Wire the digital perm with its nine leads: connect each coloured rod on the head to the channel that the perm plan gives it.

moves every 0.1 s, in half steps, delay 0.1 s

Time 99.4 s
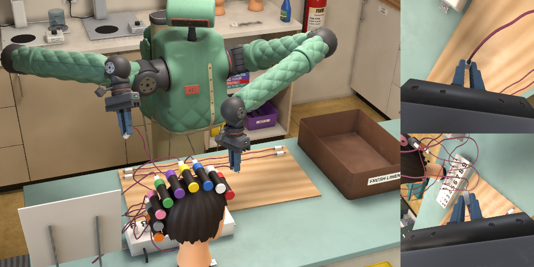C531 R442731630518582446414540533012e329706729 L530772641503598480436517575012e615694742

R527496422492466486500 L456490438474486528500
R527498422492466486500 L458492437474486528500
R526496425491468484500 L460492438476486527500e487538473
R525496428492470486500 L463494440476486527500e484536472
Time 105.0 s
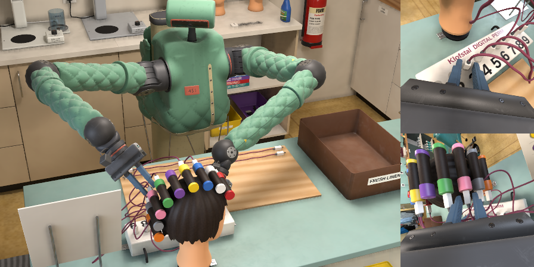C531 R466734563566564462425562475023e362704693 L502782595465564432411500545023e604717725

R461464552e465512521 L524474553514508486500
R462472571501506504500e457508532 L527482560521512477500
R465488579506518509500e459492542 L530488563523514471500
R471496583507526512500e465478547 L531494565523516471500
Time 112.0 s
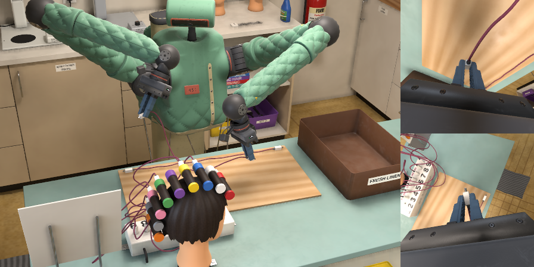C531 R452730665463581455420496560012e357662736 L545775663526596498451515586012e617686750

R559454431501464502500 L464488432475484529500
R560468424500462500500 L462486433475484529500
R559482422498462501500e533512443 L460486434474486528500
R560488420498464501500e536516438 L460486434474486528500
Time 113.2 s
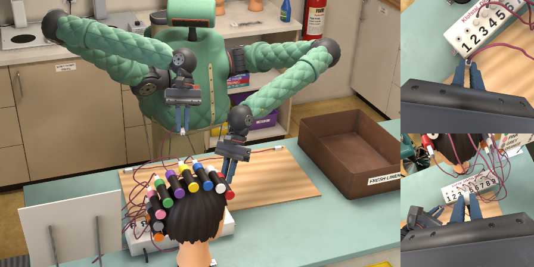C531 R487718616500581442401490486012e377667710 L522770621478586453420511558012e618702739

R540500443500480500500e545522452 L479498454480490521500
R535504447498488501500e549518455 L482498460484492519500
R532506451e549518456 L482500462485492517500
R526508457e541530451 L484500465486492514500
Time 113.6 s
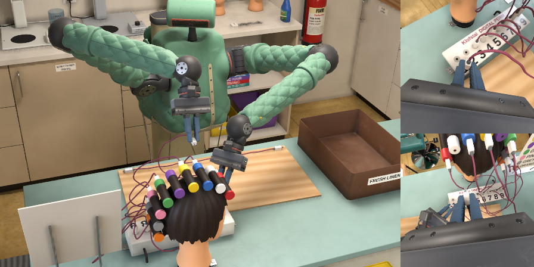C531 R497718600509582443405489469012e385670702 L516770608469573439413504550012e615707736

R519510462e531542449 L485500469489492511500
R514512466e530536456 L486498471493494509500
R509510475e529522469 L486498476
R509506484e527514476 L490498485496500501500
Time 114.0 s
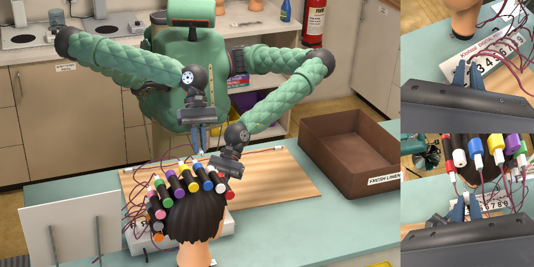C531 R501721591510582443406489469012e390675694 L512771600466565432411500545012e612710732

R506498493e521510483 L498496494
Re516508487
hold
hold
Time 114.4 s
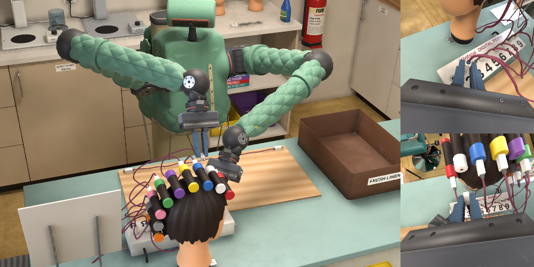C531 R502722588510581443406489469012e392676693 L511771597466564431411500545012e610711731

R506498487 L498512501
R510500472 L499526498
R514502466 L499534498e489532483
R513500469 L500528500e490526485
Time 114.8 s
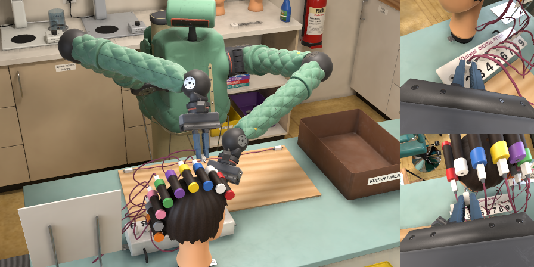C531 R503723585510582443406489469012e395676691 L510774597466564431411500545012e610713730

R509494475 L500522504e490526485
R508492482 L500518506500500500500e492526486
R506494487 L500514504
R506494489 L500510504
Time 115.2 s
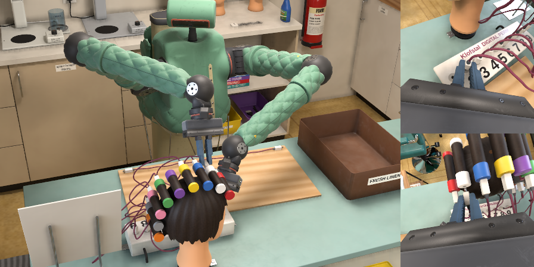C531 R505723578510582443406489469012e399677689 L510780597466564431411500545012e609714729

R503498492 L499510503
hold
hold
hold
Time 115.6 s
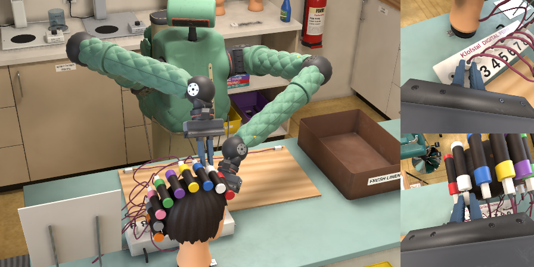C531 R506723577510582443406489469012e401677688 L511781597466564431411500545012e609715729

hold
R504498490 L499512503
R507498484 L499520503
R507498484
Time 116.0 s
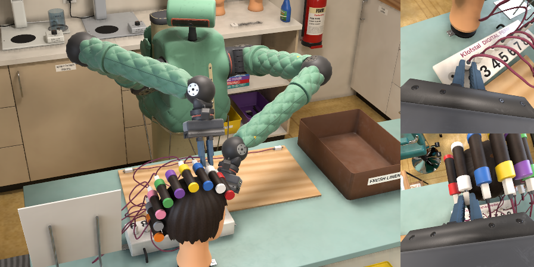C531 R506723576510582444406489469012e402677688 L511782597466564431411500545012e609715729

hold
hold
hold
R503498492497500499500
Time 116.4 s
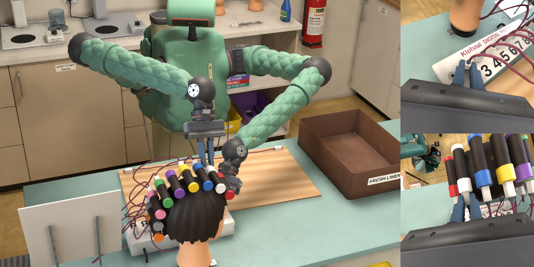C531 R506723575509582444406489469012e403678687 L511783597466563431411500545012e609717728

hold
R502498495 L498506501
R501498502 L498500501
R498498505 L499494503
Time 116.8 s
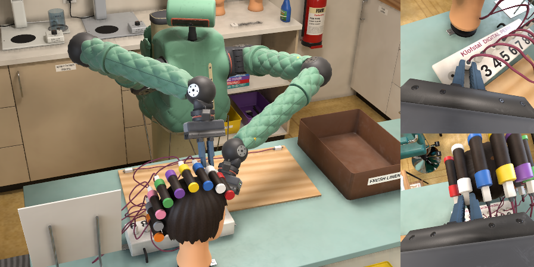C531 R506723575510582444406490468012e403678687 L511783597466564431411500545012e609717728

hold
hold
R500496506500500500511 L501494502498500501511
hold
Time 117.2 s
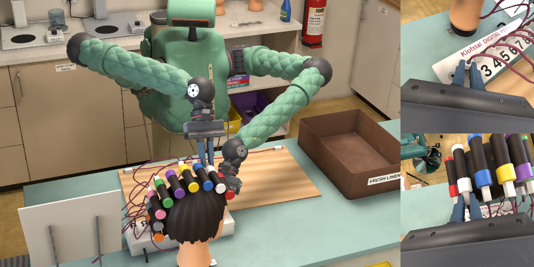C531 R506723575510582443406490468012e402677688 L511783597466565432411500545012e610716728

hold
R500496504
R499490509 L502492510
R499476518 L510482524
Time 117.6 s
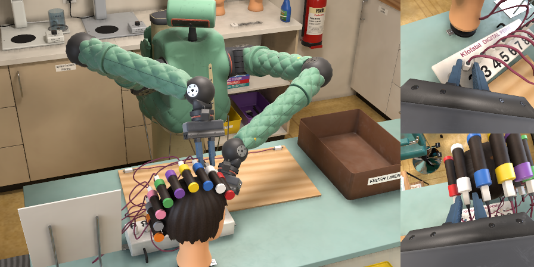C531 R506723576510582443406490468023e401677688 L510783597465564432411500545023e610716729

R493464535e496502501 L518472540503502497500e514486514
R482458557e478498511 L527472552512506487500
R468464571500504500500e465492521 L528476558519512477500
R455480581500514500500e459488527 L525486563522514474500
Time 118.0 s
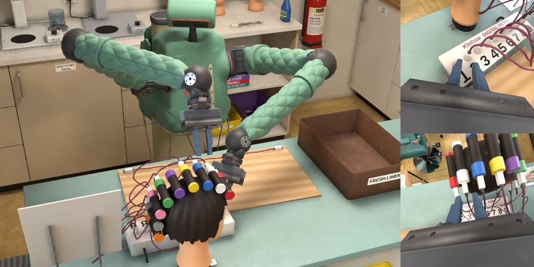C531 R503716584510581443406490469023e396675692 L515778605468570436412503548023e613710733

R448496586499524498500e458488530 L530492563524514473500
R447502588499530498500e461486533 L532496565526514472500
R445500589499534498500e466484533 L533496566525516471500
R444500591500534500500e470484533 L531496567525516471500
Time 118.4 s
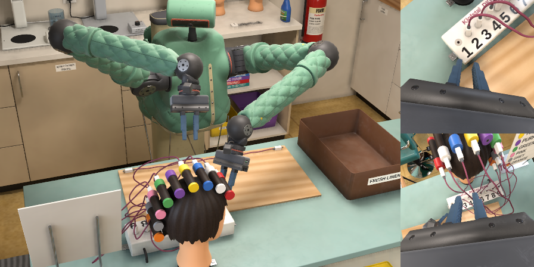C531 R492715602501581441401491486023e384671701 L521777618477585452419511558023e616704738

R442500592502536499500e470486533 L531496567526514472500
R443500590501536497500e473488530 L531496567524514473500
R443500590499536498500e474488532 L531498567525514471500
R444500591500536500500e476490531 L531498565525514471500
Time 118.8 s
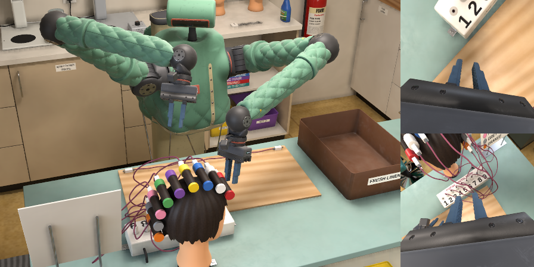C531 R479716622487581442401493512023e375667711 L528776632492595469429516569023e616698741

R443500594500536500500e476490531 L529498566526514472500
R446500591500534500500e476492531 L531496565524514473500
R445502593501536497500e476494531 L531498567525516471500
R442508592501536497500e475498529 L530500570525516471500
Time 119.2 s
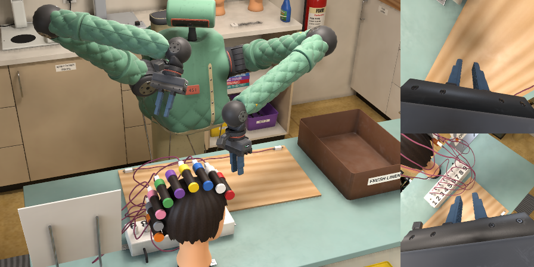C531 R467717641474580446407495536023e367665721 L534776646509599486441517579023e614691743

R442514592500536500500e474498528 L530498568525514471500
R445524589500536500500e477502522 L530500568525514471500
R447536584501536497500e479506517 L530500568526514472500
R452550573501536497500e482510509 L529500566524514473500
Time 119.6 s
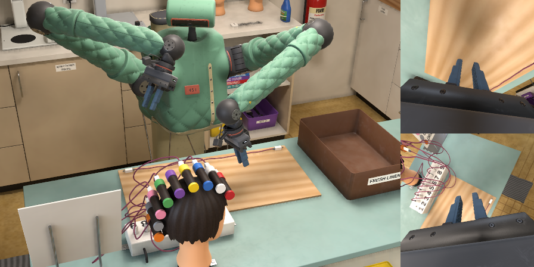C531 R455721660463580454420497559023e359665729 L540777660530596500453514587023e610685745

R456566567500536500500e488512498 L529500566523514471500
R463578554500536500500e497514486 L529498566525514471500
R469586541499536498500 L531500565525514471500
R477592529501536497500 L529500566526514472500
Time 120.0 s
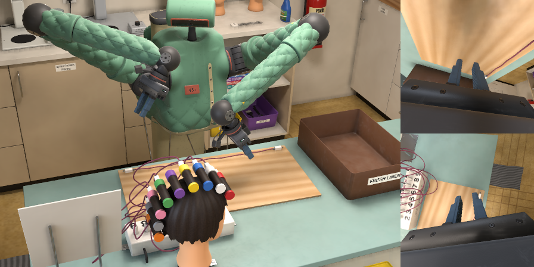C531 R447734672454581463435498576023e355668732 L546777672547588511464508593023e606680746

R482598520501536497500 L532498575521512477500
R486596514499534498500e525514449 L540500588512508487500e516484524
R488596513499532498500e525520445 L546502598e540482540
R491594515499530498500e525522445 L547504602e551488546
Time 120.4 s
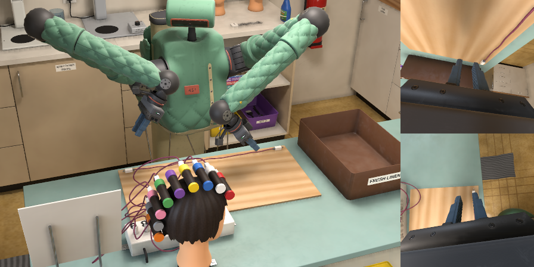C531 R442759676447582478460499592023e358669725 L555778691562577517473500596023e606676750

R492588512499524498500e524524447 L547510595e551496542
R492582507e519526451 L548518582e549506536
R493570505500504500500e517526457 L546526566e545514525
R497556503 L542532546e536518514
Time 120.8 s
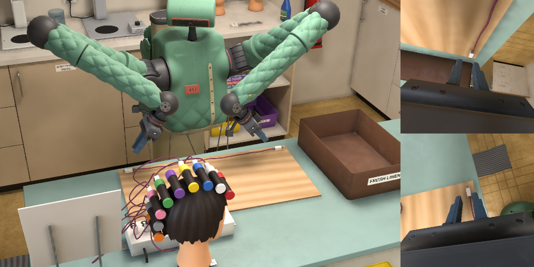C531 R440778678445582485474500596023e362674716 L565781709562577517473500596023e618673761

R499542503 L533530530
R499530503 L524522516
R499518503 L515514509
hold
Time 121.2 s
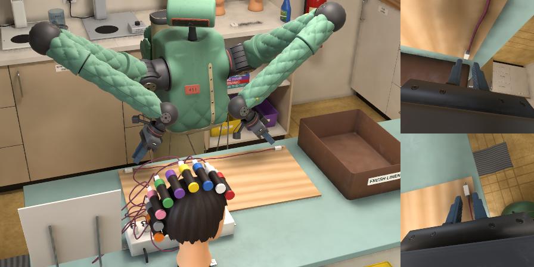C531 R439787678444582485474500597023e364677710 L571787714562577518473500596023e624675764

R501498504
hold
L501498504
R497502499 L506504504
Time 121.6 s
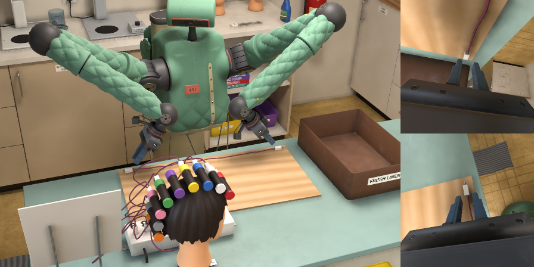C531 R439787678445582485474500597023e364677710 L572788714562577518473500596023e625676764

R487520494 L517520504
R480532493 L526534505
R478534494 L529534508
R480528497 L525526507
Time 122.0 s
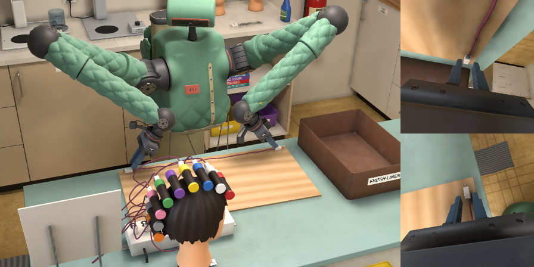C531 R436793676445582485474500597023e363680709 L575793715562577518473500596023e627679764

R485518500 L516518509
R492508501 L509510507
L506502504
R499498503
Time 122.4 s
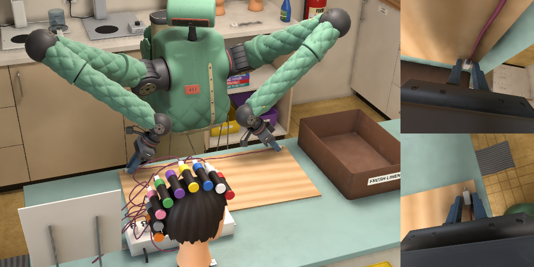C531 R433797675445582485474500597023e361683708 L578797716562577518473500596023e630681764

hold
R501498502500500500477 L501500502500500500477
L501500502e493502492
hold
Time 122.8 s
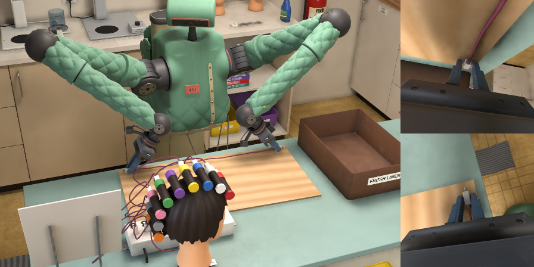C531 R433797675445582485474500597012e360683708 L579797716562577517473500596023e630681764

hold
hold
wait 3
R506478504 L491482499
R514456507 L479462496
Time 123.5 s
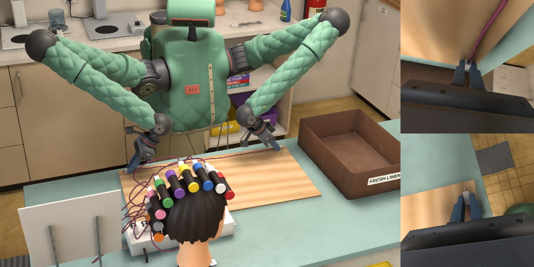C531 R433797675445582485474500597012e360683708 L579797716562577517473500596012e629681764

R522428511 L461442483
R524412512500494500500 L451432470e458476480
R522400511499482498500e487474538 L446440446e445482466
R513394510499472498500e467486548 L445454427498498501500e445498455
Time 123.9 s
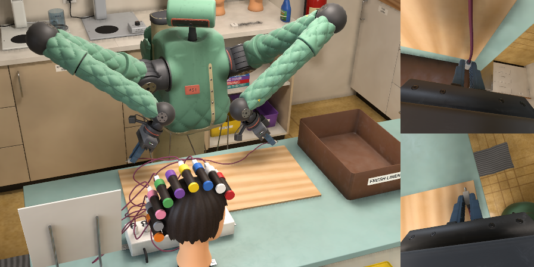C531 R437783677445582484472500596012e360677714 L571786711562577518473500596012e624676764

R504392505499468496500e455496555 L451472421491494510500e469514461
R500390500497466497500e451504554 L462480422482490520500e497522477
R498390501497464499500e447514551 L470486426476486527500e512526487
R495390498497466499500e448524547 L470486426475486529500e514528488
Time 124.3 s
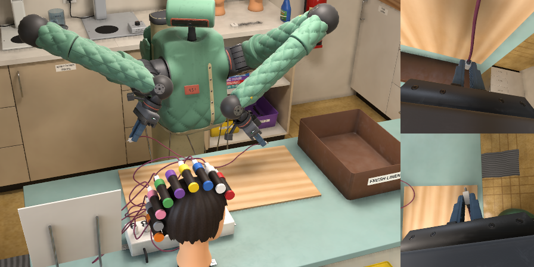C531 R439764677452583473454502589012e350676727 L561779697557580517470502595012e617676758

R493390492497466499500e451528539 L470486426475486529500e513530484
R493394483499466498500 L469486424474486528500
R502400467499464498500 L469486424476486527500
R512402450497464497500 L469488424476486527500
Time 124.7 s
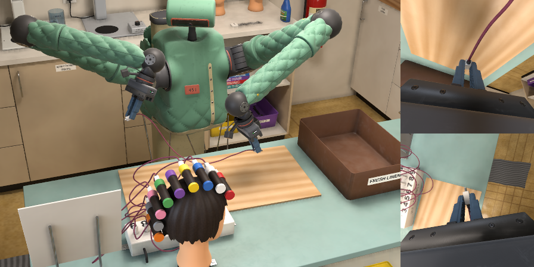C531 R437738675463584459430504571012e338681738 L553776678536593505457512589012e620680756

R522418433497464497500 L470488426475486529500e510532483
R530434419497462497500 L471488428475486529500e509530484
R536454408497462497500 L471486428475486529500e508534482
R539470404496462495500 L471486428474486528500e507536480
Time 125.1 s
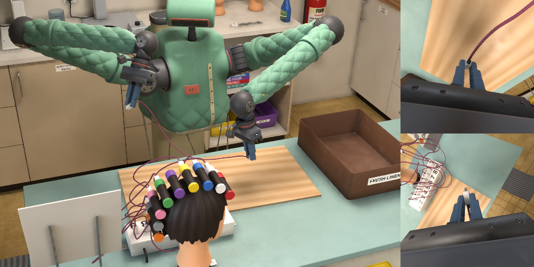C531 R441720661478584450413506549012e338682737 L546774662516598492445516582012e623686753

R544482400496462495500 L470488426474484528500e506538478
R542492401496462495500 L469488428474486528500e504538477
R544494400496462495500 L470488430475486529500e504538477
R543496403497464497500 L472490431474486528500
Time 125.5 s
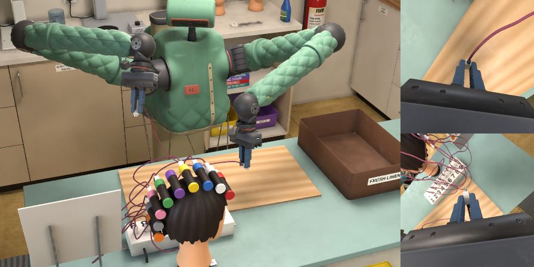C531 R449716642493584446404509526012e342683729 L540772647500598478434517573012e624692750

R543494403497464497500 L472490431474486528500
R544496405496464495500e537512442 L470494432474486528500
R541498408498466494500e538516439 L471494434476486527500
R535498415499468496500e540514443 L473496440478488526500
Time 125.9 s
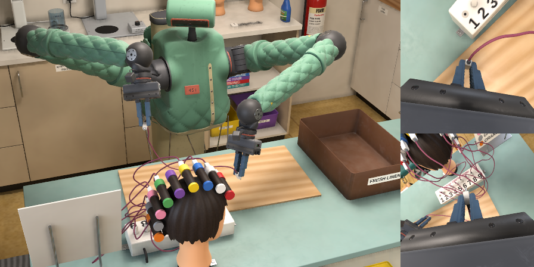C531 R459715617512583445401511496012e349684719 L532770629483589459423513562012e624698746

R533498422497470497500 L475496443479488523500
R534498428497474497500 L477498449479488523500e487534473
R533500433499480496500 L479496453480490521500e485530474
R532502440499488496500 L481498458481490518500e485532474
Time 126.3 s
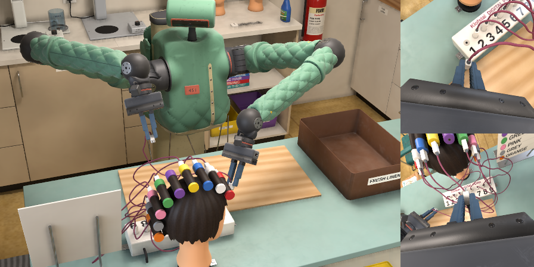C531 R466715599525582448404513474012e356686710 L526770616472579445415507553012e623703742

R526506446 L482500462485490517500e482532473
R524508452498498501500 L483500464487492516500e481530473
R520510459 L487498468490494513500
R519510467 L487500473492496507500
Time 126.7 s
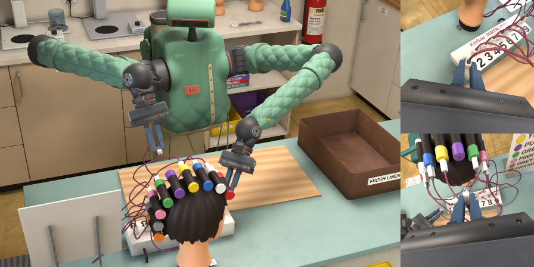C531 R471717586529581450406514468012e365685703 L522771606467568435411501546012e620707739

R514510475 L487498477495498504500
R510506481 L489498483
R505502491 L494498491
hold
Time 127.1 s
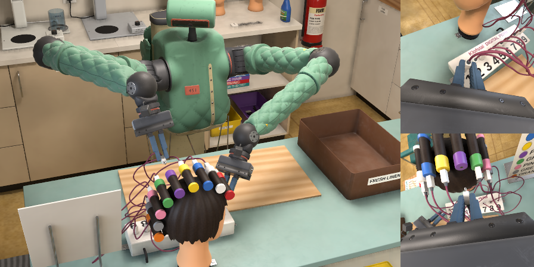C531 R474720579529581450406514468012e370685699 L519771601466565432411499545012e617710735

hold
hold
R501496504 L501496504
hold
